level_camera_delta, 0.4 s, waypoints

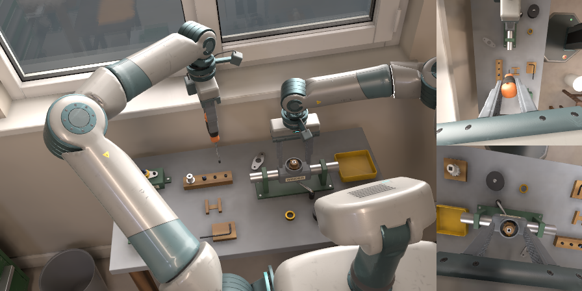R 108 1025 831, 0 100 -1, -100 0 -8, 70. L -112 818 812, 0 100 0, 25 0 -97, 31. Base. Camera 1151, -9 74 66, 99 11 0

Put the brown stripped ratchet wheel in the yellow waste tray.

R500502500500500500460 L500500500500500500491 B500500500
